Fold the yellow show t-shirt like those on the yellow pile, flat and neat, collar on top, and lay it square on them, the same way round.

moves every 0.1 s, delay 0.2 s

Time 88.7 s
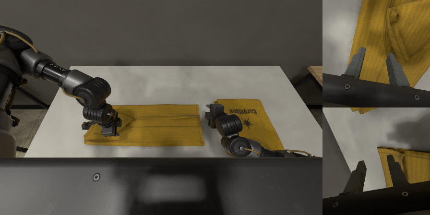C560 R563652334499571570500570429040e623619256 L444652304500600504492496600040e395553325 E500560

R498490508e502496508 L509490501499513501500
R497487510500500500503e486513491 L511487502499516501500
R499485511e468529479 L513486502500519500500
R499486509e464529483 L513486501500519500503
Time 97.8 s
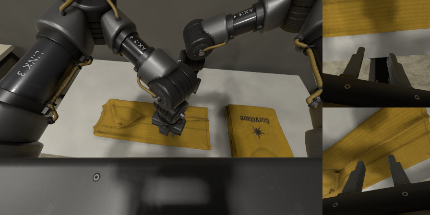C560 R525627338500600500591500459043e574526331 L505627293500600500591500459043e460531326 E500560

L499500500 B493500567
R499499499 B493499571
B493499574
B492499579
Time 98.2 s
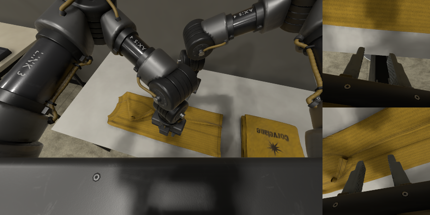C560 R525627338500600500591500459043e573525331 L505627293500600500591500459043e460531326 E500560

R499500500 B492499581
L500499500500499500500 B492499584
L499499499 B492499585
B492499586
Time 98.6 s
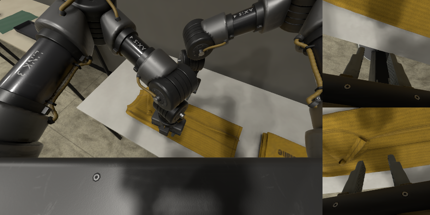C560 R524627338500600500591500459043e573525332 L505627293500600500591500459043e459531325 E500560

L500500499 B491499588
B491499588
B492499586
B492499586
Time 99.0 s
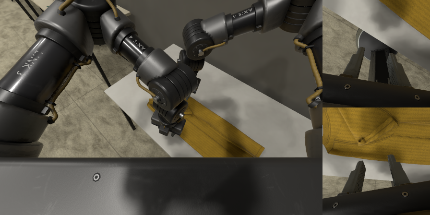C560 R524627338500600499591500459043e573525331 L505627293500600500591500459043e459531325 E500560

B492499584
B492499581
B493499578
B493499575
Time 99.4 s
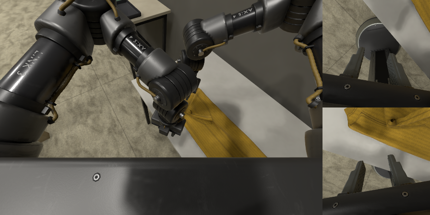C560 R525627338500600499591500459043e576525330 L505627293500600500591500459043e462531327 E500560

B493499570
R501500500 B493499567
B494499562
B495499556
